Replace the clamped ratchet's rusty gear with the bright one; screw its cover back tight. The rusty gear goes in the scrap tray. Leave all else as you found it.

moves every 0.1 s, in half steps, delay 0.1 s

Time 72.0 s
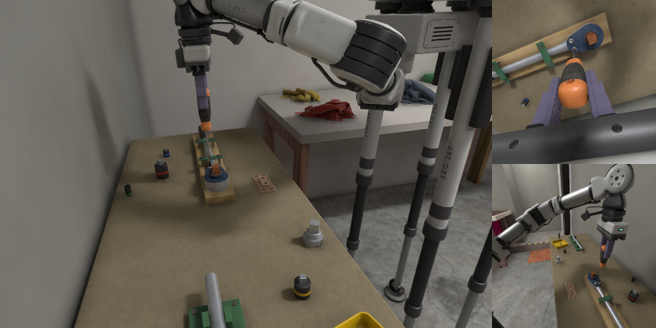C525 R474545422502600501508500400029e546514376

R499504501500390500500
R499504501500386500500
R499504501500386500500
R499504501500386500500e511486503
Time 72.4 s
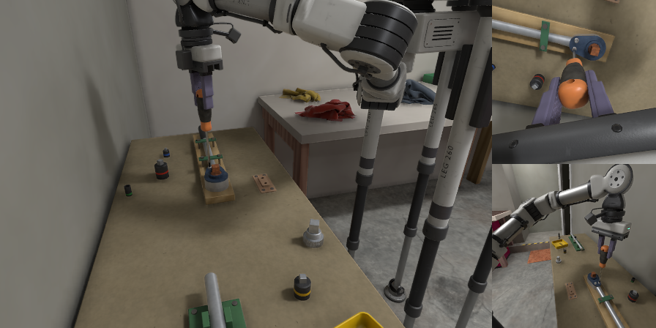C525 R474545422502600501569500428029e550507377

R499504501500386500500e504506496
R499504499501386501500e503506494
R499504499501384501500e504502496
R497504500500384500500e504498499
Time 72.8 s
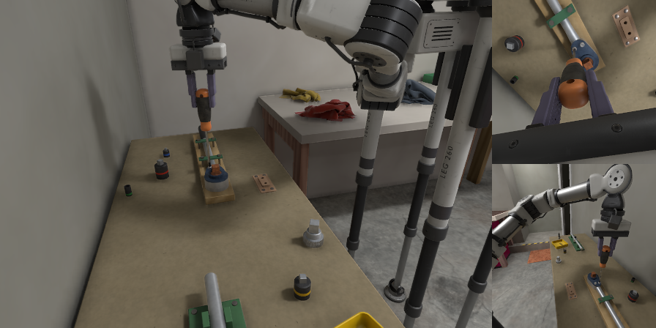C525 R474545422500600502599500490029e551505378

R497504500500386500500e500506497
R499504499500386500500e500504497
R499504499501386501500e501508496
R499504499500384500500e503498500
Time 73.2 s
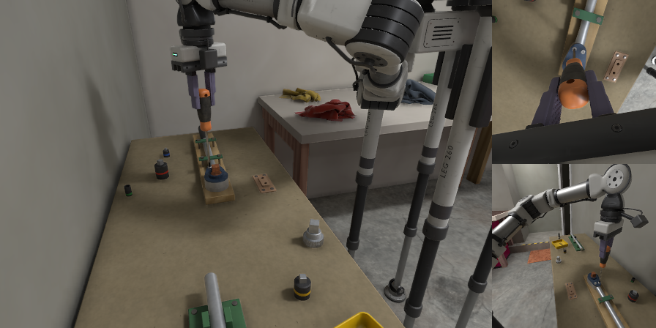C525 R474545422499600501569500572029e551505377

R500504500500384500500e500502500
R500504500500386500500e501496501
R500504500500386500500e499500501
R499504499500386500500e500494503
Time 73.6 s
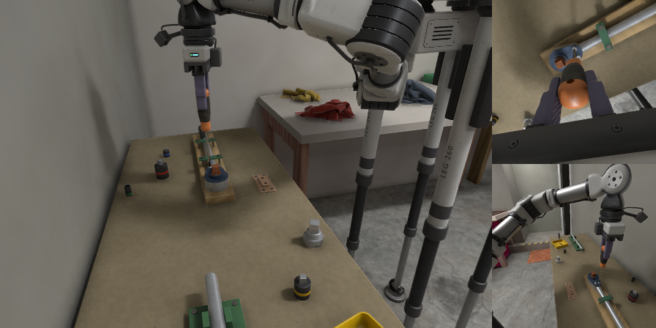C525 R474545422498600500495500600029e551505378

R499504499500386500500e496500501
R500504500500386500500e493506499
R500504500500384500500e494504500
R500504500500384500500e496502501
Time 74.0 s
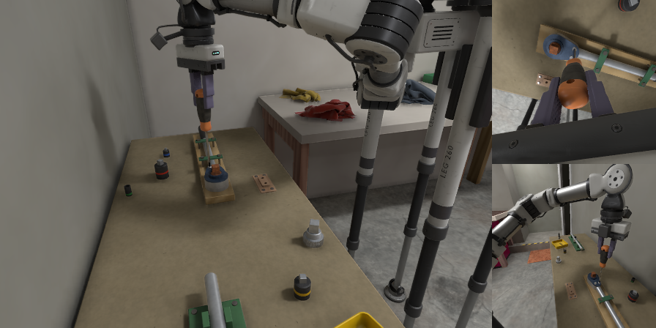C525 R474544422499600499425500566029e551505378

R500504500500386500500e497498503
R500504500500394500500
R500504500500430500500
R499504499500470500500
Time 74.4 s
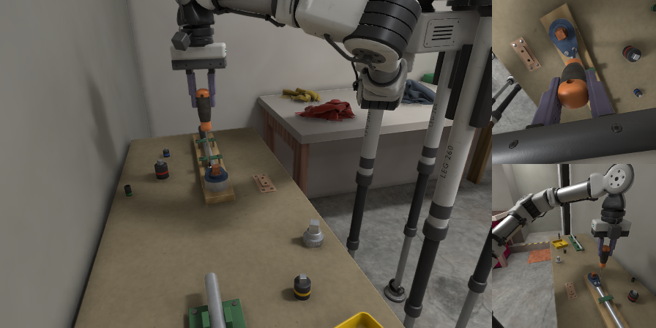C525 R474544422501600498400500493029e551503379

hold
hold
R500496500500516500500
R500492500500536500500
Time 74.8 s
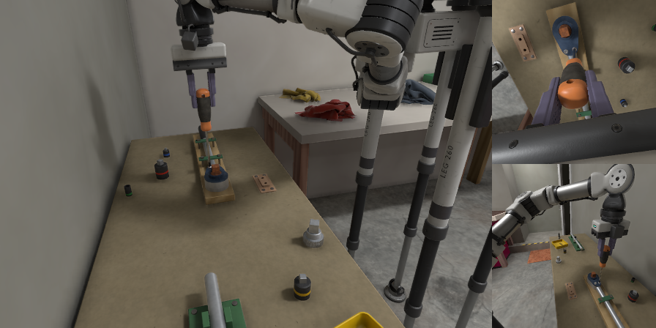C525 R474544422501600498402501479029e551502379

R499492501499570501500
R499494501499600501500e483542486
R500498500500614500500
R499500499500616500500
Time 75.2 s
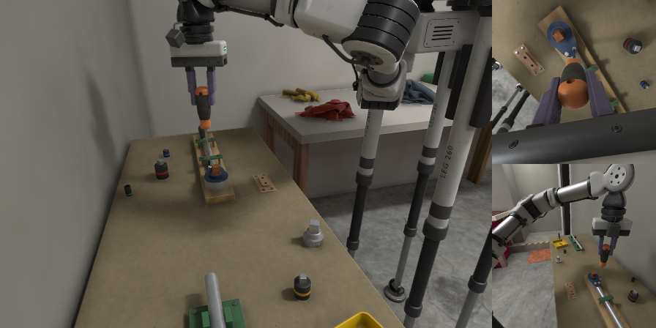C525 R474543422500600498403500525029e549506378

R500500500500618500500
R499500501500618500500e497510497
R500502500500618500500e501500499
R500500500499618501500e507494499
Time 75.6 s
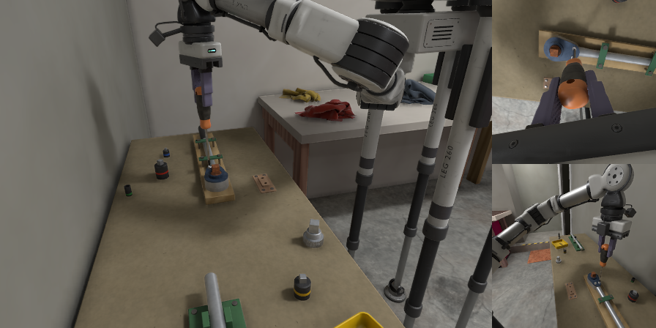C525 R474543422499600499453500588029e547513376

R500500500499618501500e501504499
R500500500500618500500e503498500
R501500501500618500500e499504499
R501498501500618500500e501500499
